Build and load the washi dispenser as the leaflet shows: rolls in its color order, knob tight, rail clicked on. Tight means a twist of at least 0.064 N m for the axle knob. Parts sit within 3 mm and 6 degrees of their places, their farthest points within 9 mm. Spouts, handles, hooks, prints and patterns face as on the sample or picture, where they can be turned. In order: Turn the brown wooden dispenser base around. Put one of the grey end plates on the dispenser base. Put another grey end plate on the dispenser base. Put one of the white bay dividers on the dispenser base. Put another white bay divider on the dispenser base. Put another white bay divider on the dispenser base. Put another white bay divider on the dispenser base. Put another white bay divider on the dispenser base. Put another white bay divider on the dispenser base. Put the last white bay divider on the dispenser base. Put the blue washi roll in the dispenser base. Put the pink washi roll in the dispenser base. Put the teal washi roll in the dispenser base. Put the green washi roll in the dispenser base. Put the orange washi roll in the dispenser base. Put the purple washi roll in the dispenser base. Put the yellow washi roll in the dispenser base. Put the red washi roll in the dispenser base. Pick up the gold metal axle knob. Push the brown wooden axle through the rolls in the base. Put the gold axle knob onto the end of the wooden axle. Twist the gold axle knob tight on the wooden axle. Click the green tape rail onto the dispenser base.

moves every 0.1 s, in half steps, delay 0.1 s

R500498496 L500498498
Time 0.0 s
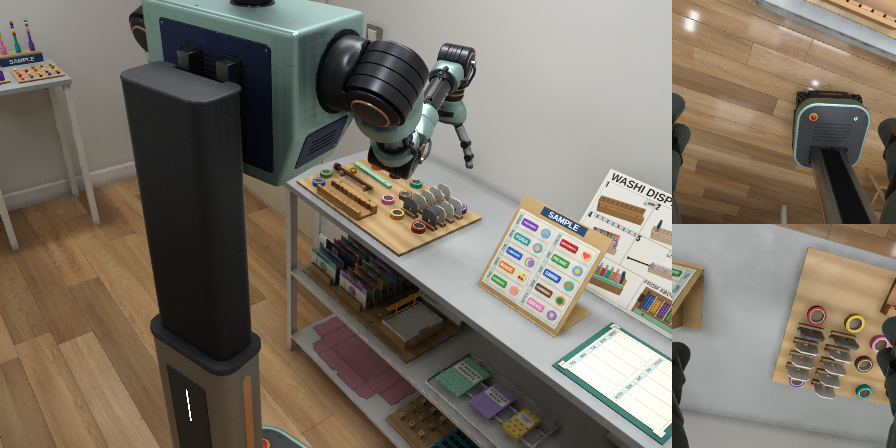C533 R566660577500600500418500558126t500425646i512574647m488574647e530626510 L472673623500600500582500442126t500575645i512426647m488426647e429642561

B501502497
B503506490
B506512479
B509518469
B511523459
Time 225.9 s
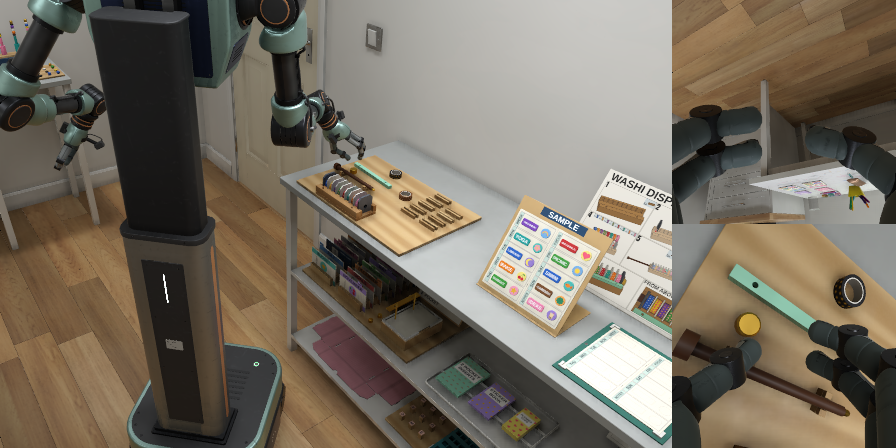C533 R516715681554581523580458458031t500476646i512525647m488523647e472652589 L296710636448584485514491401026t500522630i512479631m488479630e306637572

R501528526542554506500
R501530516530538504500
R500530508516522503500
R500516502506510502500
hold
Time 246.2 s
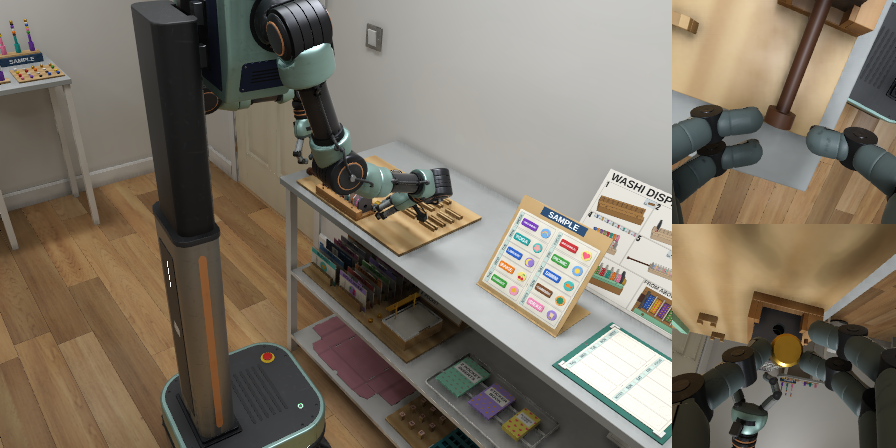C533 R536716605449564558440521423021t500483647i512525647m488518647e502650533 L479718675518597482448494415026t500522630i512479631m488479630e402649643

L487500515492486494500
hold
L500498496
hold
hold
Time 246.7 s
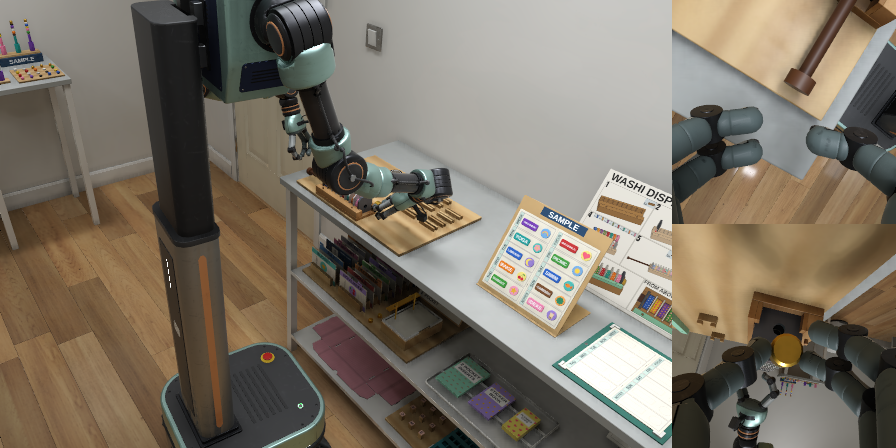C533 R536716605449564558440521423021t500483647i512525647m488518647e502649533 L475718680526594477460489409026t500522630i512479631m488479630e395645650

hold
Lt500502502i500498502m500498502
Lt500513511i500487511m500487511
Lt500531517i500467517m500468517
Lt500542514i500459514m500459514
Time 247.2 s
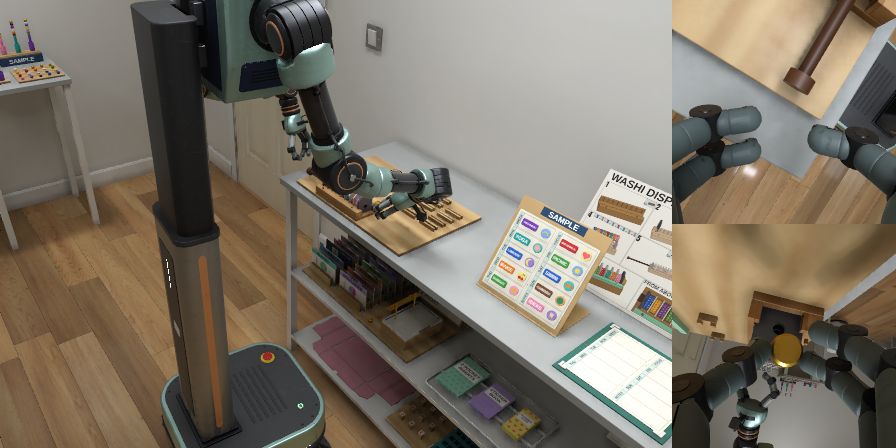C533 R536716605449564558440521423021t500483647i512525647m488518647e502649533 L475718680526594477460489409032t500525633i512476634m488476634e395645650

Lt500539506i500464506m500463506
Lt500526499
Lt500512498i500486498m500487498
Lm500493499
Li500495499
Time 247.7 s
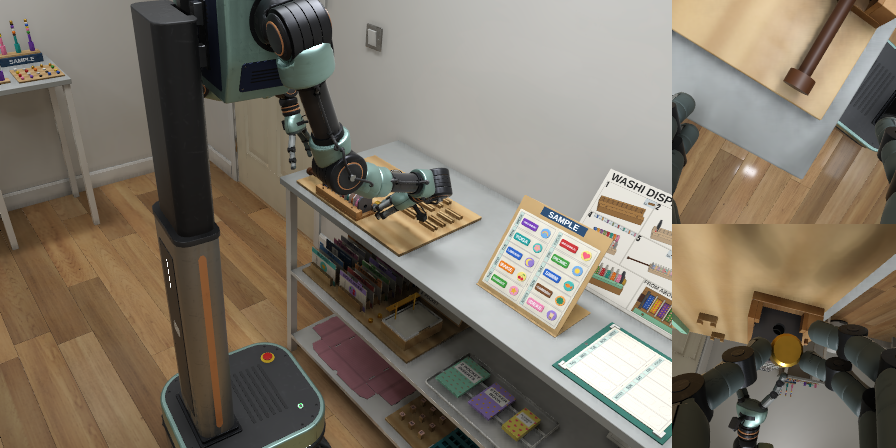C533 R536716605449564558440521423021t500483647i512525647m488518647e502649533 L475718680526594477460489409126t500574646i512431647m488430647e395645650

Lt500502498i500502500m500503501
Lt500489504i500510503m500510503
Lt500488504i500510503m500510503
Lt500488505i500510503m500510503
Lt500487504i500510503m500510503
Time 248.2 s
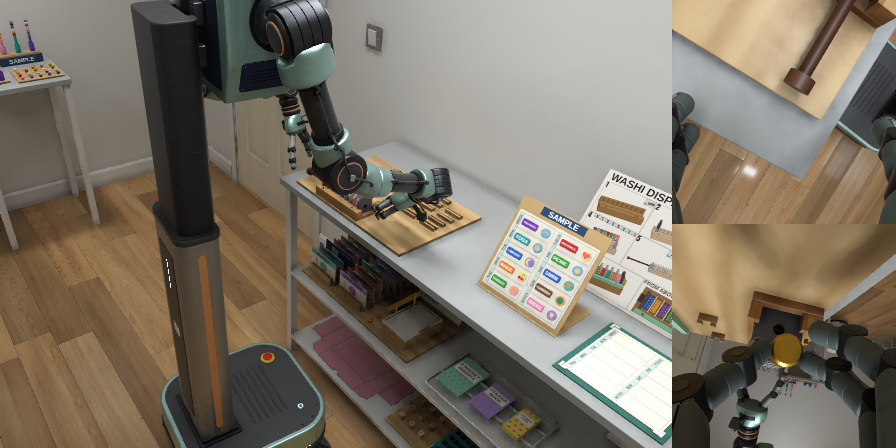C533 R536716605449564558440521423021t500483647i512525647m488518647e502649533 L475718680526594477460489409118t500568648i512433649m488433649e395645650

Lt500487503i500510502m500510502
Lt500487503i500510502m500510502
Lt500487502i500510501m500510501
Lt500487501i500510501m500510501
Lt500487501i500510501m500510501
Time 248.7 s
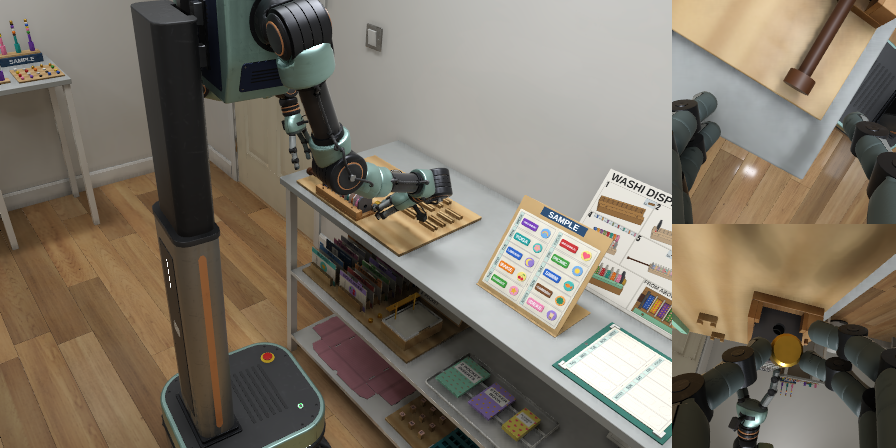C533 R536716605449564558440521423021t500483647i512525647m488518647e502649533 L475718680526594477460489409086t500550653i512447652m488447652e395645650

Lt500487500i500510500m500510500
Lt500487500i500510500m500510500
Lt500489499i500510500m500510500
L498500498t500491499i500510500m500509500
L498502498t500493498i500510499m500507499
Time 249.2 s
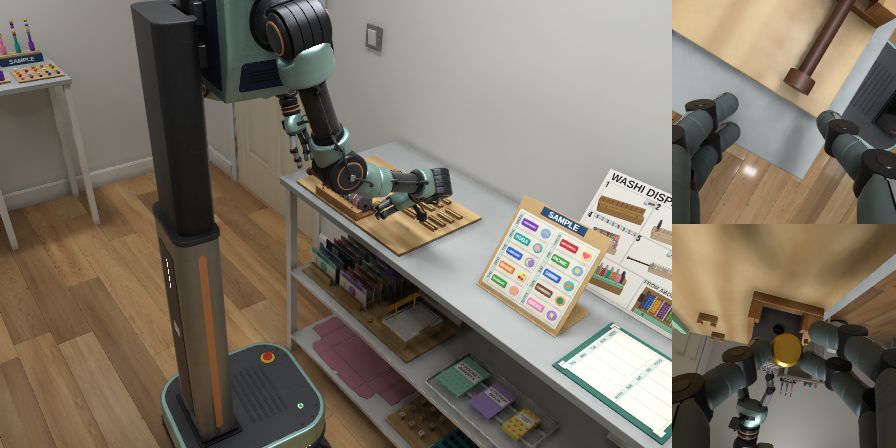C533 R536716605449564558440521423021t500483647i512525647m488518647e502649533 L475718680526594477460489409052t500531653i512462652m488462652e395645650

L500506498t500494498i500510499
L500508498t500495498i500510499m500503499
L500510498t500495498i500510498m500503499
L498512498t500495498i500510498m500503499
L498510498t500495498i500510498m500503499
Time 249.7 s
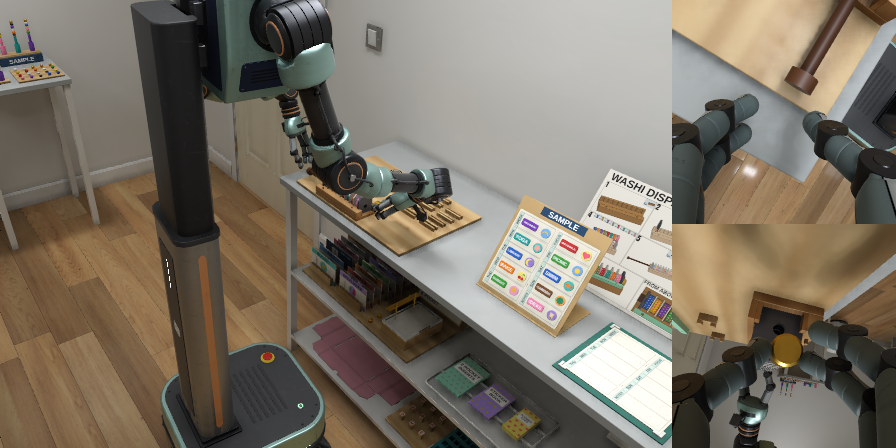C533 R536716605449564558440521423021t500483647i512525647m488518647e502649533 L475721680526594477460489409032t500522650i512476651m488469651e396646649

L500510498t500495498i500508498m500503499
L502510496t500496498i500506498m500503499
L504506492t500496497
L506502492t500497497i500503498m500503498
Lt500498498
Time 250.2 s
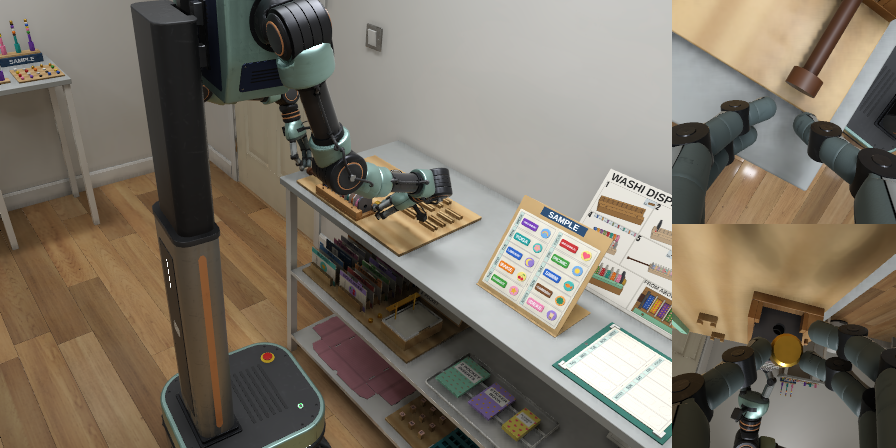C533 R536716605449564558440521423021t500483647i512525647m488518647e502649533 L475724679526594477460489409017t500515647i512487648m488474650e398646648

L500498496m500502498
Lm500503498
L498498498
L500498498
L502498494
L507498488
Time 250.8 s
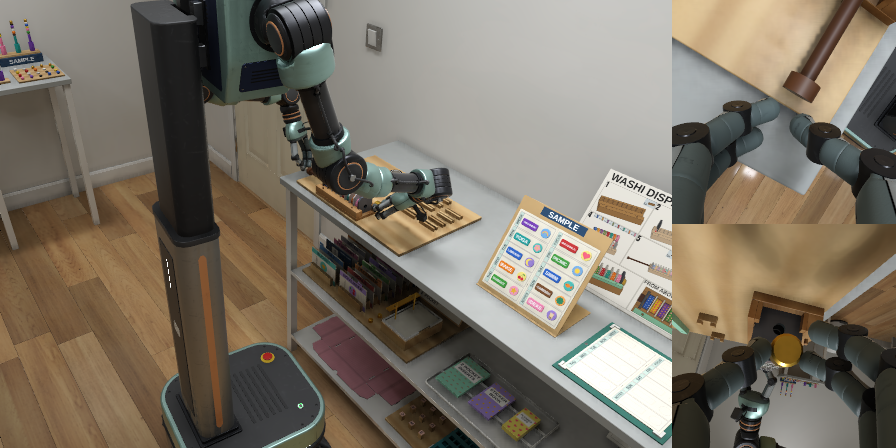C533 R536716605449564558440521423021t500483647i512525647m488518647e502649533 L476724678526594477460489409012t500513645i512489647m488478647e398647647

L513498479496500498500
L517496477494500494500
L519498475494500494500
L519498475494500494500
L517498475494500494500
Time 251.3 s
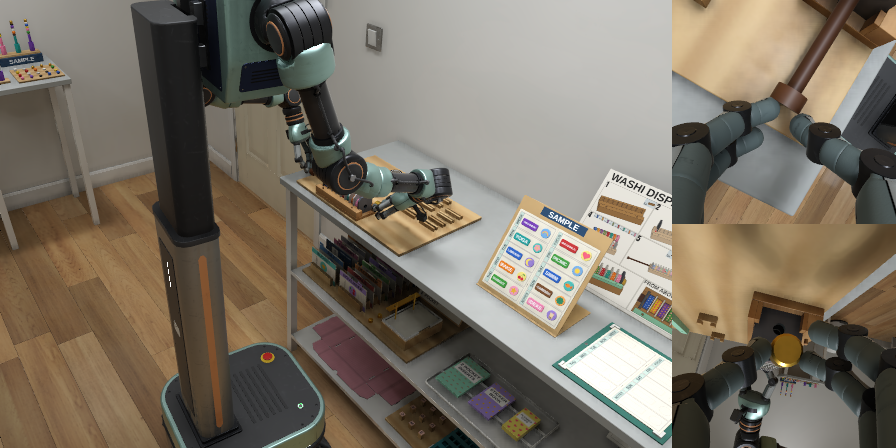C533 R536716605449564558440521423021t500483647i512525647m488518647e502649533 L480724674529592474460487409012t500513645i512489647m488478647e400648645

L517498475492500494500
L517498475492500494500
L513498479494500494500
Lt500499500
hold
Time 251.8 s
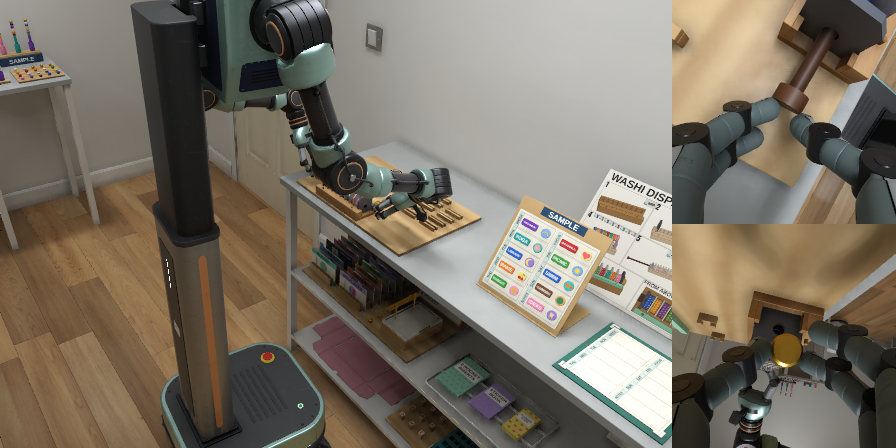C533 R536716605449564558440521423021t500483647i512525647m488518647e502649533 L485724668533589468459483410012t500513645i512489646m488478647e403649642

hold
hold
L504498492498500498500
L509498485t500501500
L513498481496500496500
L513498481494500494500
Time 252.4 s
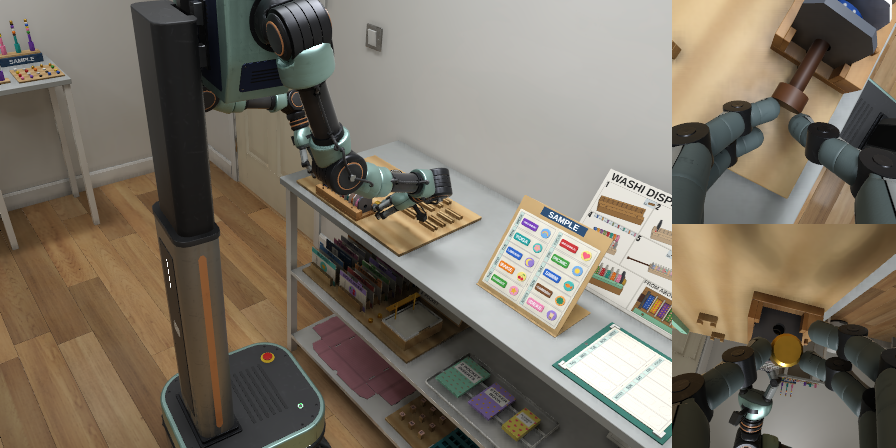C533 R536716605449564558440521423021t500483647i512525647m488518647e502649533 L486724666534588466459482411011t500512645i512489646m488478647e403650641

L513498481494500494500
L513498481496500496500
L513498479496500496500
L513498479494500494500
L513498481494500494500
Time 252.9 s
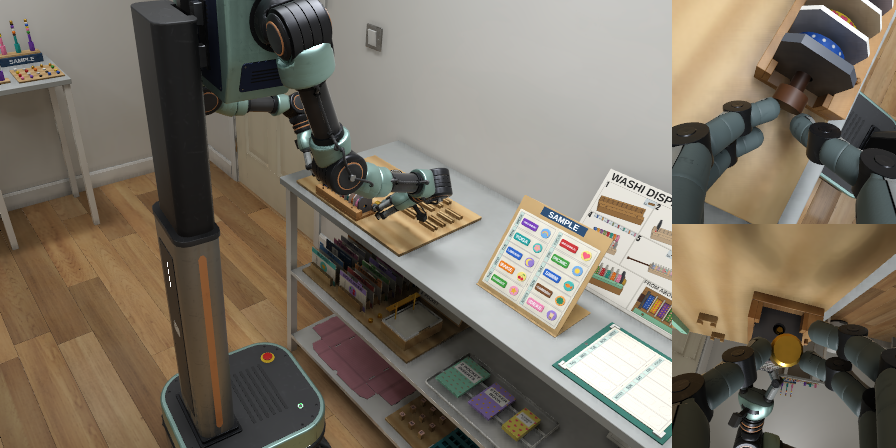C533 R536716605449564558440521423021t500483647i512525647m488518647e502649533 L490723660538584462458479412012t500513645i512489646m488478647e405650639

L511498483496500496500
L507498488
hold
hold
L500498498t500499501
hold
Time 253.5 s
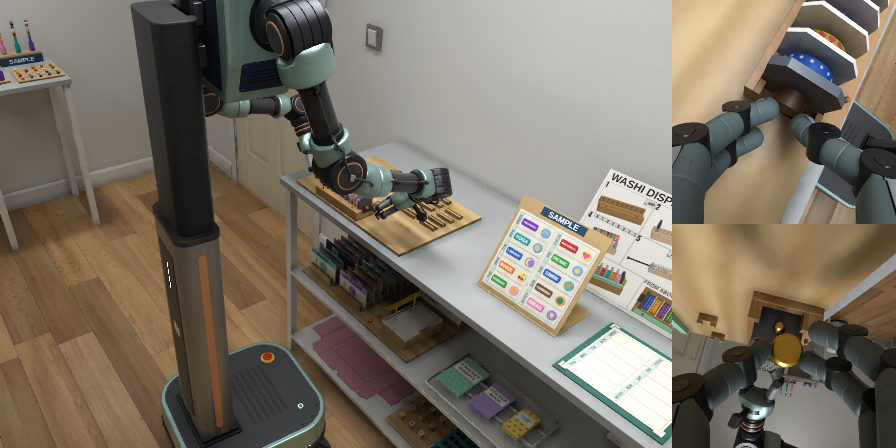C533 R536716605449564558440521423021t500483647i512525647m488518647e502649533 L492723658540582459457478412012t500513645i512488647m488478647e407651638

Li500501500
R498500500
R494508508500498500500 Li500502500
R491518519
R489528519
R487532517
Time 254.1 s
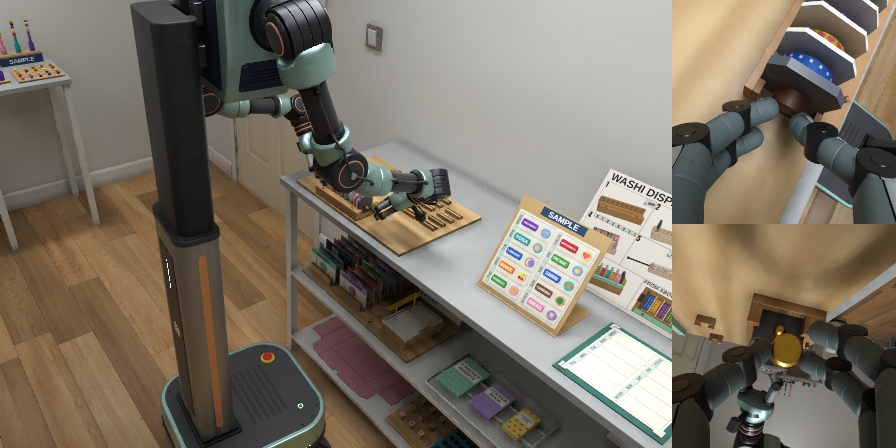C533 R535718607449564557440521423021t500483647i512525647m488518647e503649535 L492723658540582459457478412011t500512646i512488647m488478647e407651638

R487528513
R489516511
R490508509
R492502506
R494498504
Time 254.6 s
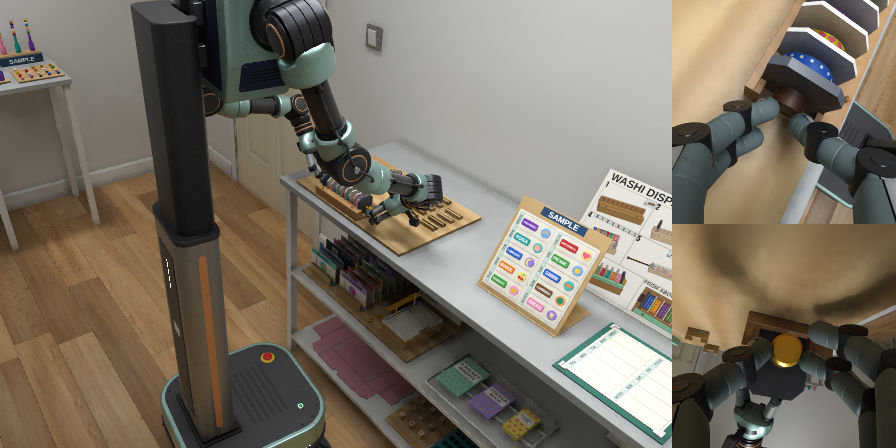C533 R532725611449564557440521423021t500483647i512525647m488518647e504647539 L492723658540582459457478412011t500512646i512489647m488478647e407651638

R496498502
hold
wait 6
R498498498
R498496500
R496496502
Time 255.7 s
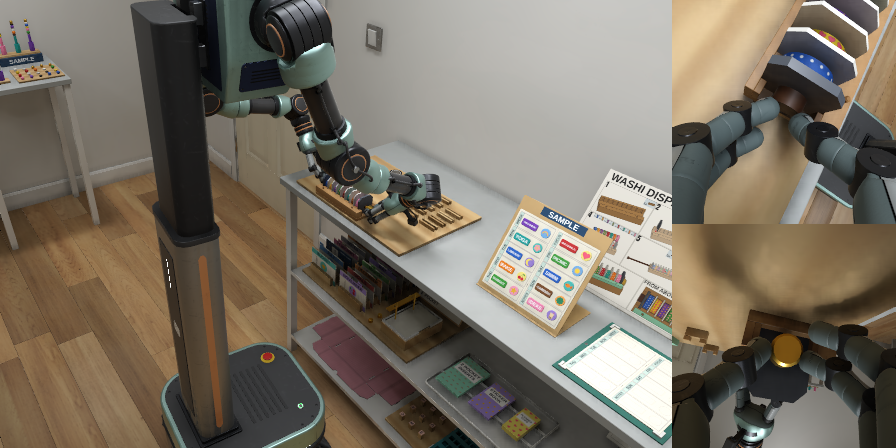C533 R531725612449564557440521423021t500483647i512525647m488518647e504648540 L492723658540582459457478412011t500512646i512489647m488478647e407651638

R496498502
R496500502
R496498502
R496498502
R496498502502500500500m500498500
